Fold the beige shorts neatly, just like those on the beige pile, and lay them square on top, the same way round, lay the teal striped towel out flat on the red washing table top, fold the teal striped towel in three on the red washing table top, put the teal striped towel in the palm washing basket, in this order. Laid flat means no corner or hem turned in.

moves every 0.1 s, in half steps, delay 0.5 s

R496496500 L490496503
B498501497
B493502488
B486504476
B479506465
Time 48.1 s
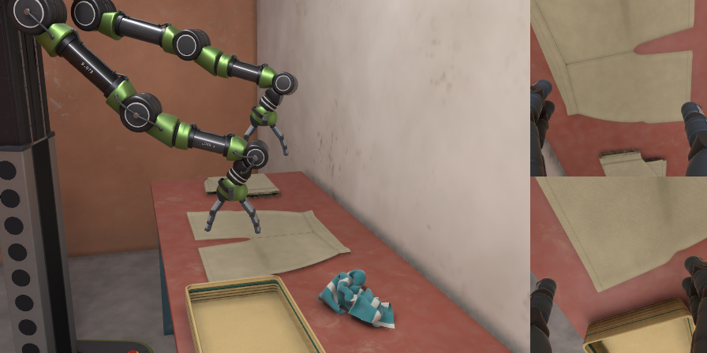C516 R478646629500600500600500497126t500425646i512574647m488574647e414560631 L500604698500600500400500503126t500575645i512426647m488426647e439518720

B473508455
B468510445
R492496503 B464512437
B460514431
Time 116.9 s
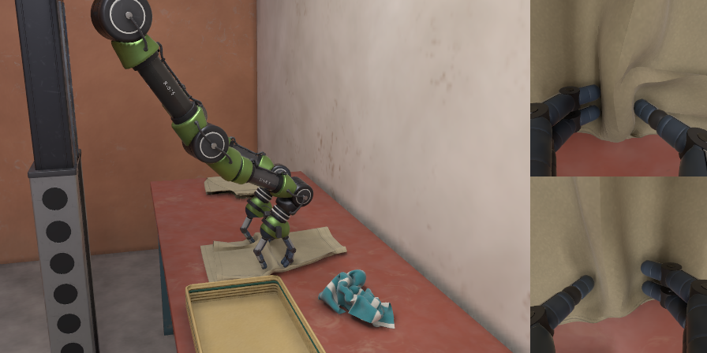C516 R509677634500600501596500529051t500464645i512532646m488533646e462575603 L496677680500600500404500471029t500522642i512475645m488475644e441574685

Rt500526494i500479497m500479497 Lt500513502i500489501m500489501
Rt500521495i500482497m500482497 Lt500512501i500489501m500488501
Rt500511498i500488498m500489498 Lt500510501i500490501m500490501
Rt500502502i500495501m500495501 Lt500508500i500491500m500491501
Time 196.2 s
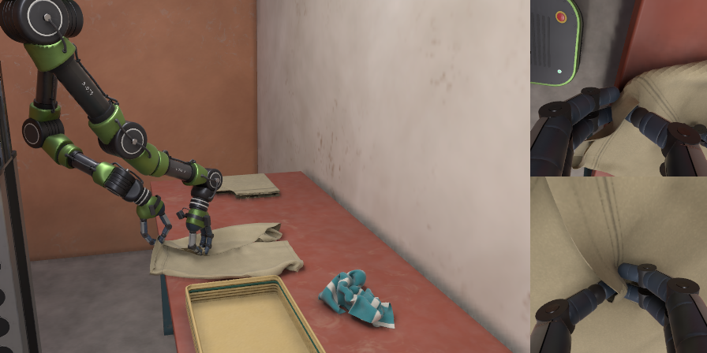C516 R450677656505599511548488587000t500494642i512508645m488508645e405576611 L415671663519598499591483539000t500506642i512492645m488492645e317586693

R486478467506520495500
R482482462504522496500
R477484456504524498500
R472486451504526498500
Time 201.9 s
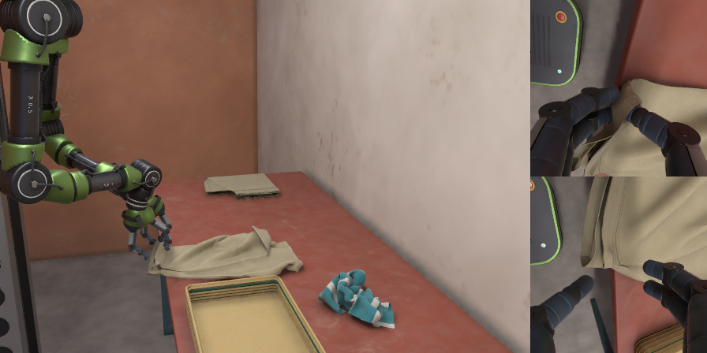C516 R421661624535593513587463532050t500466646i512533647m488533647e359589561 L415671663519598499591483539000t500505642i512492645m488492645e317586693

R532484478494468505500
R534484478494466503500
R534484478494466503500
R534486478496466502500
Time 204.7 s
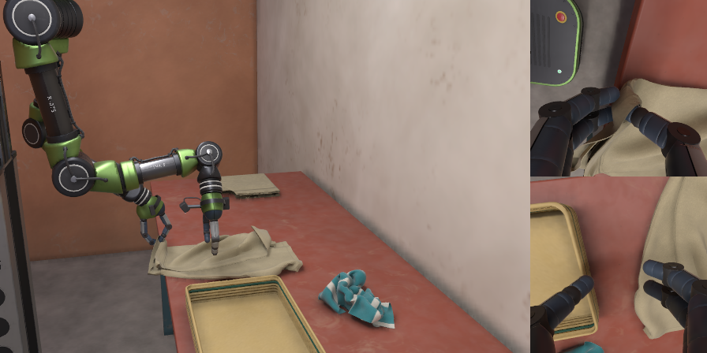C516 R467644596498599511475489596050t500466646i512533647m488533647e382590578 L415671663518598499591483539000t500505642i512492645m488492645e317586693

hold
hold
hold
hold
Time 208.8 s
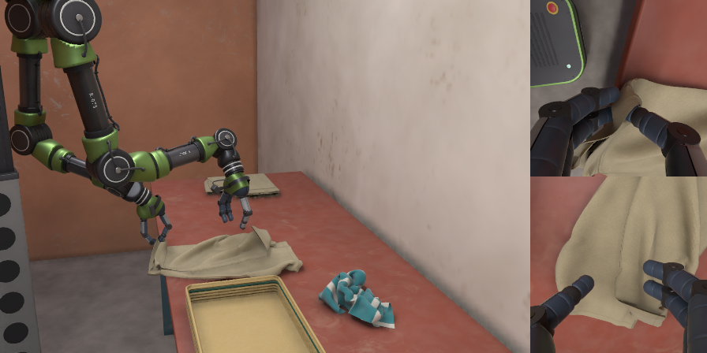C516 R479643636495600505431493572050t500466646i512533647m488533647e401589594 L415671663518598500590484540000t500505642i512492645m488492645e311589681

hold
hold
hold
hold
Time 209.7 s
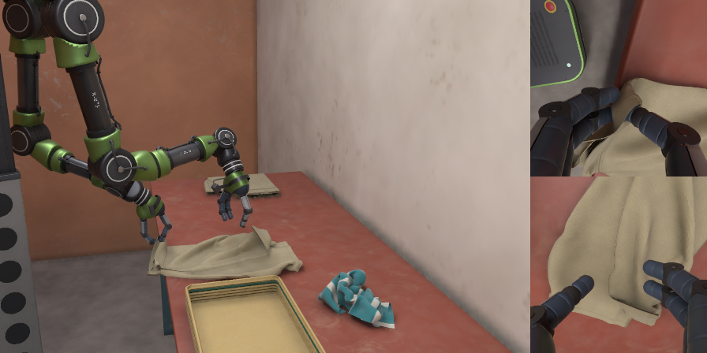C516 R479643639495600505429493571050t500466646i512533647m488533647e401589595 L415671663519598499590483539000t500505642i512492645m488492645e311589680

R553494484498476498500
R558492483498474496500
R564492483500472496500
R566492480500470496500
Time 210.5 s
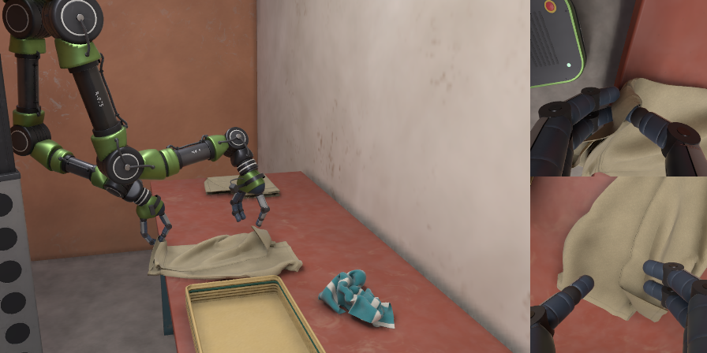C516 R492642636496600503417495556050t500466646i512533647m488533647e406588597 L415671663519598499590483539000t500505642i512492645m488492645e311589680

R566492480498470496500
R564490481498472496500
R557490484500474496500
R551492486500476496500
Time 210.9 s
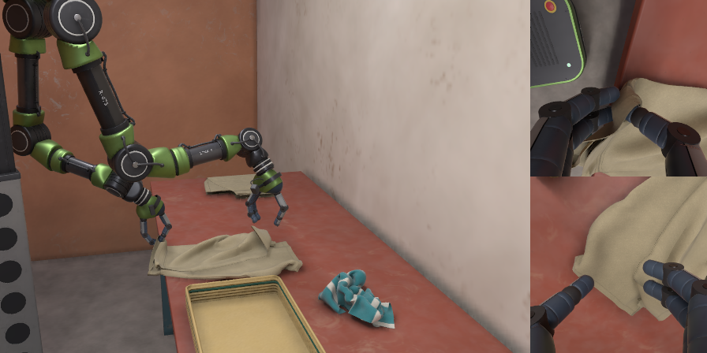C516 R506640632497600502407496537050t500466646i512533647m488533647e414586598 L415671663519598499590483539000t500505642i512492645m488492645e311589680

R543494487500480496500
R535494490500484496500
R521496494
R508496497
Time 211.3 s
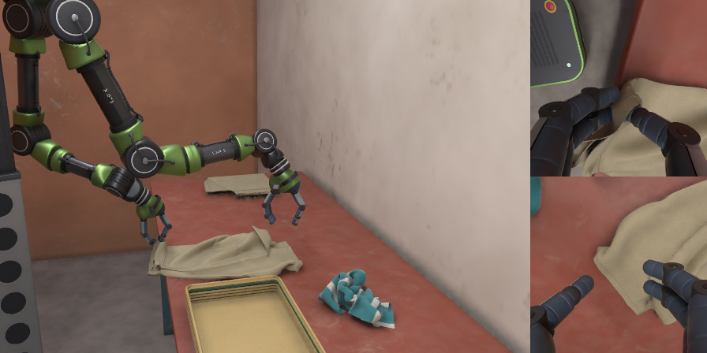C516 R518639629498600500402498520050t500466646i512533647m488533647e422583599 L415671663519598499590483539000t500505642i512492645m488492645e311589680

hold
hold
R496498500500500500500
hold
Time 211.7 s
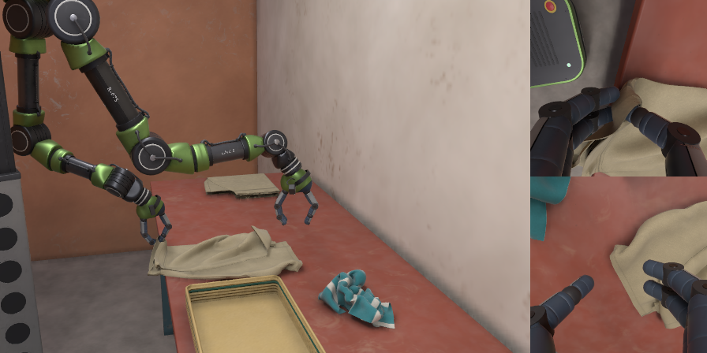C516 R525638627500600500400500510050t500466646i512533647m488533647e426582599 L415671663519598499590483539000t500505642i512492645m488492645e311589680

R498502500 L498498500
R498508500e502508500 Le498510500
R498516498e502518500 Le494518501
R498524498e502528500 Le492528503
R498530500e502534500 Le490532503
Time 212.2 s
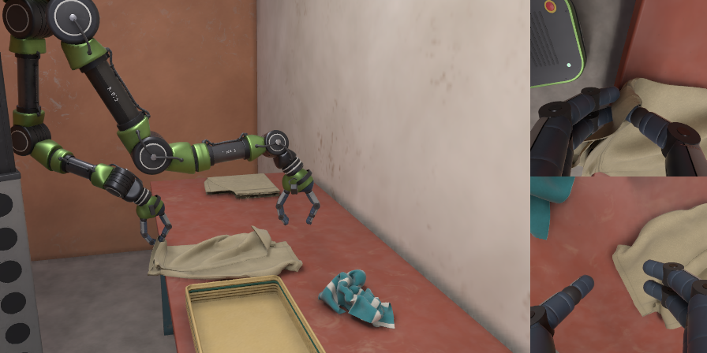C516 R525638627500600500400500509050t500466646i512533647m488533647e426581599 L415671663519598499590483539000t500505642i512492645m488492645e311589680

R498536500e502538500 Le490538503
R498540500e502544500 Le490542503
R498544500e502546500 Le490546503
R498546500e502548500 Le490548503
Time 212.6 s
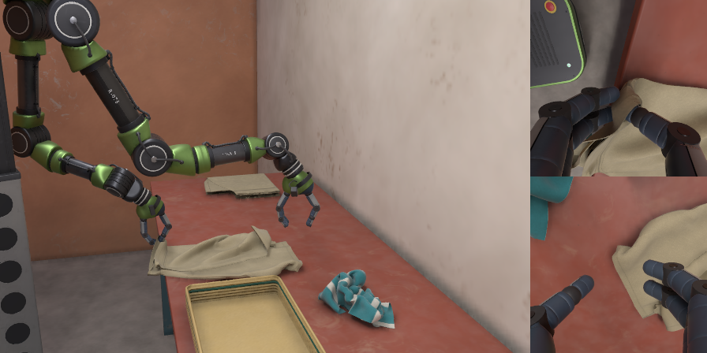C516 R525641627500600500400500509050t500466646i512533647m488533647e426583599 L415671663519598499590483539000t500505642i512492645m488492645e310591680

R498546500e502550500 Le492548503
R498546500e500548500 Le494548503
R498544500e500546500 Le494544501
R498540500e500542500 Le496540500
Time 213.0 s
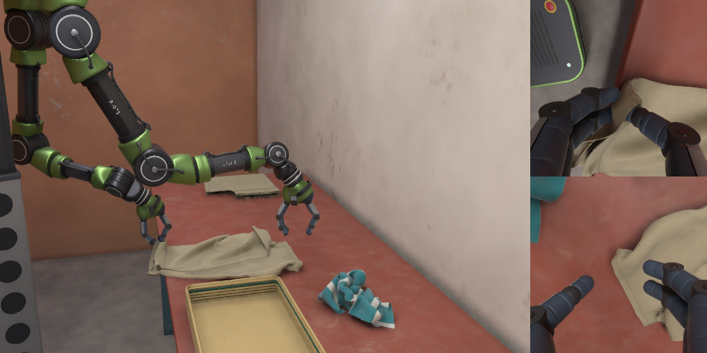C516 R526648627500600500400500509050t500466646i512533647m488533647e427589599 L415671663519598500590483539000t500505642i512492645m488492645e308597681

R496534498e500536500 Le498536500
R498528498e500530500 Le500530500
R498520500e502522500 L498500500
R498512500
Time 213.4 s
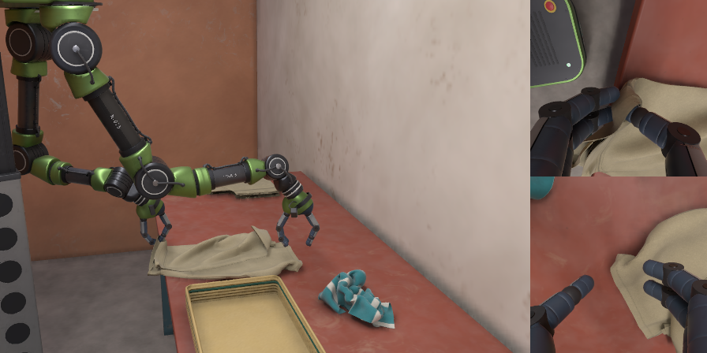C516 R526658627500600500400500509050t500466646i512533647m488533647e427600599 L415671663519598499590483539000t500505642i512492645m488492645e306608682

hold
hold
R500504504
R503508510500498502500
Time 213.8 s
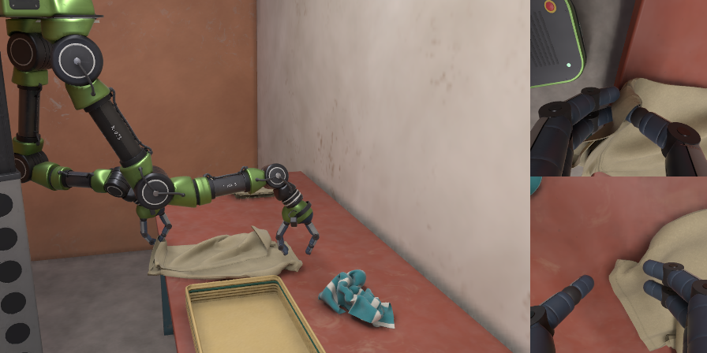C516 R525663627500600500400500509050t500466646i512533647m488533647e426605599 L415671663519598499590483539000t500505642i512492645m488492645e306612682

R506510517
R506514519500496504500
R506518519500496504500
R506522519500496504500
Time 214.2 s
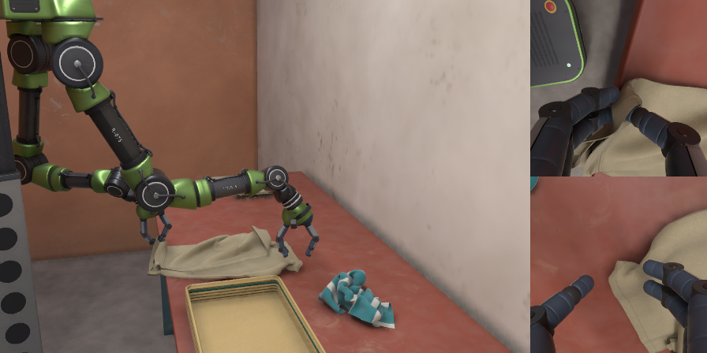C516 R525664627500600500400500509050t500466646i512533647m488533647e427607599 L415671663519598499590483539000t500505642i512492645m488492645e306614682

R506522517500496504500
R504524514500496504500
R501526508
R501526506500498502500
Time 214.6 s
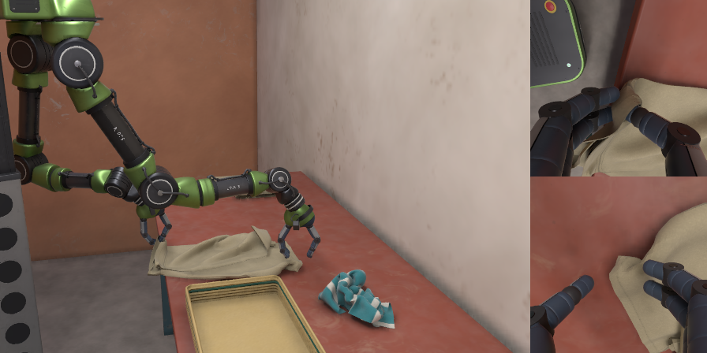C516 R527666630498600500400498508050t500466646i512533647m488533647e429606600 L415671663519598499590483539000t500505642i512492645m488492645e306614682

R498524502
R498524500
R498520500
R498516500
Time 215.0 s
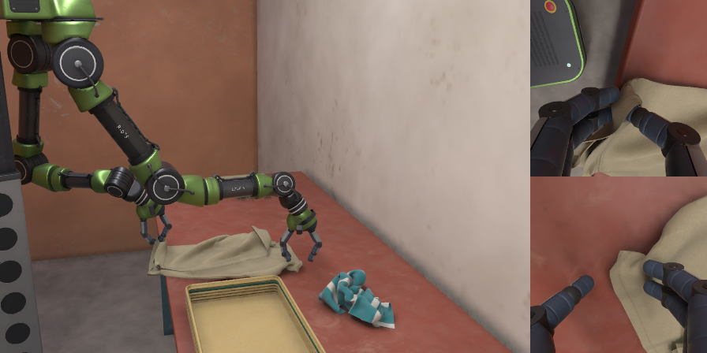C516 R528671633495600500400495505050t500466646i512533647m488533647e433603602 L415671663519598499590483539000t500505642i512492645m488492645e306614682

R498510500
hold
R498502498
hold
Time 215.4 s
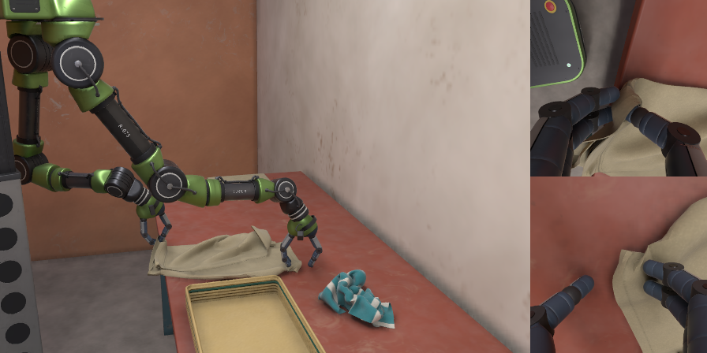C516 R528676633494600500400494504050t500466646i512533647m488533647e435602603 L415671663519598499590483539000t500505642i512492645m488492645e306614682

hold
R496502498500500502500t500502500i500498500m500498500
R494502499t500507498i500495499m500494499
R492502499500500502500t500515497i500489498m500489498
R492502499t500516496i500487498m500487498
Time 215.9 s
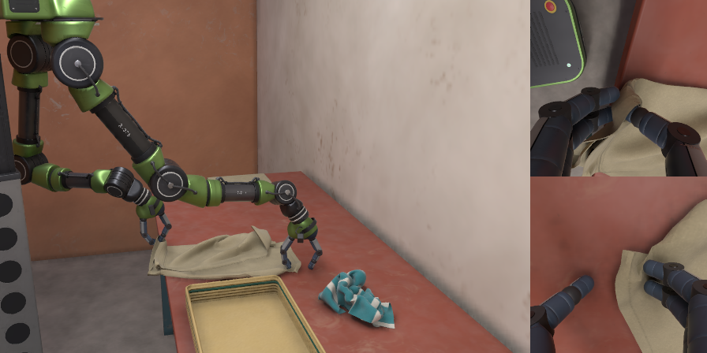C516 R528677633494600500400494504050t500466646i512533647m488533647e435601603 L414671663519598499590483539000t500505642i512492645m488492645e306614682

R492500499500500502500t500519494i500484496m500484496
R492500499t500513496i500487497m500487497
Rt500492504i500503502m500503502
R494500501t500489506m500507504
R494498501t500493504i500504503m500504503
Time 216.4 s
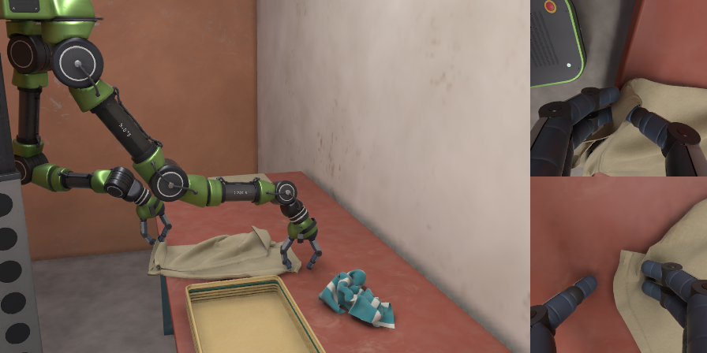C516 R528678633493600500400493504041t500472644i512529646m488530646e435601603 L415671663519598499590483539000t500505642i512492645m488492645e306614682

R490500499500500502500t500504499i500498500m500498500
R490502499t500510497i500493499m500494499
R492502499t500512496i500491498m500492498
R492500499t500497502i500500501m500500501
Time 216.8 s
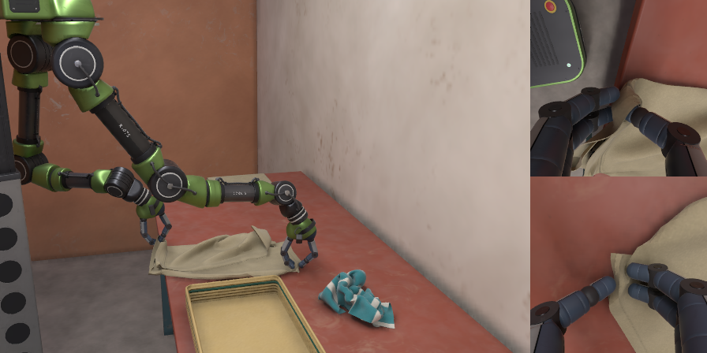C516 R527678633492600500400492504012t500487640i512517643m488517643e435602603 L415671663519598499590483539000t500505642i512492645m488492645e306614682

R492500499500500502500t500500501i500499500m500499500
R492500501t500506498i500494498m500494498
R492500501t500517493i500487496m500488496
R492500501t500517492i500487496m500487496
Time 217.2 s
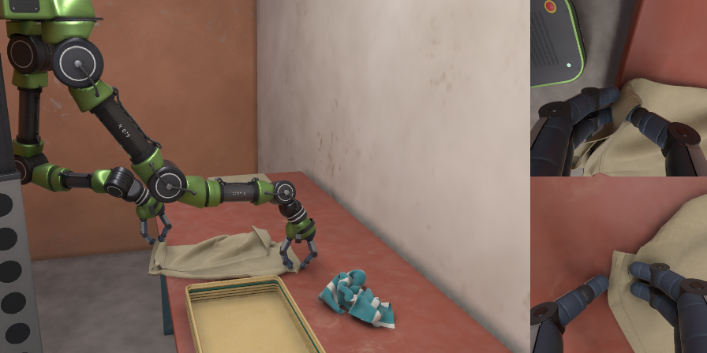C516 R526678633491600500400491504018t500483643i512519645m488518645e434602603 L415671663519598499590483539000t500505642i512492645m488492645e306614682

R492498499t500512494i500489496m500489496
R494498499500500502500t500510496i500490497m500490497
R494498501i500491497
R496498500t500509496i500492497m500491497
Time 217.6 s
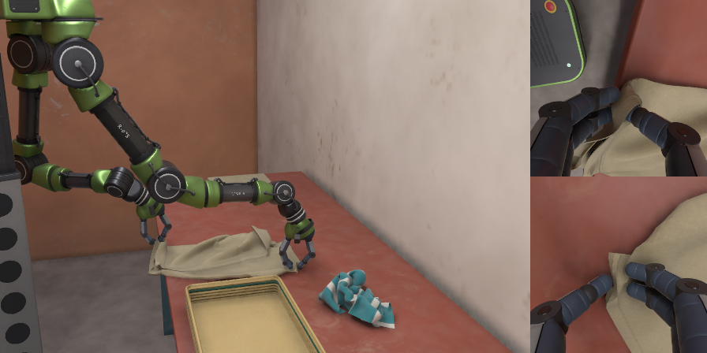C516 R525678633491600501401490504011t500486643i512514645m488514644e434603603 L415671663519598499590483539000t500505642i512492645m488492645e306614682

Rt500509496i500492497m500492497
Rt500506498i500494498m500494498
Rt500508497i500493498m500492498
Rt500511495i500490496m500490496
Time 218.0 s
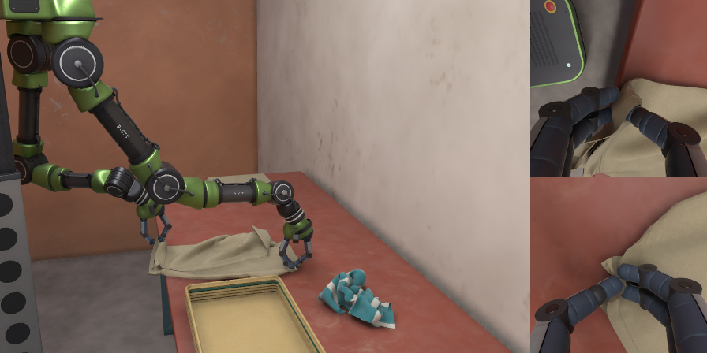C516 R524678633490599500401490504000t500495640i512507643m488508643e433603603 L415671663519598499590483539000t500505642i512492645m488492645e306614682

Rt500512493i500489495m500488495
Rt500514493i500488495m500488495
hold
Rm500488495
hold
Rm500487494
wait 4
R496494500
R492486501500500498500
R490476501
R488468501500500496500i500488494
R488464501500498496500
R486462502500498496500
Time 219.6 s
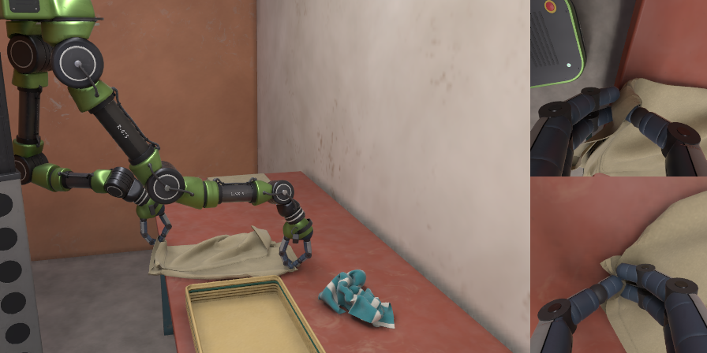C516 R523678633489599501401489504000t500496642i512507644m488507644e433603603 L415671663519598499590483539000t500505642i512492645m488492645e306614682

R488460501500500496500
R486460502500500496500
R488460501500500496500
R488458501500500496500
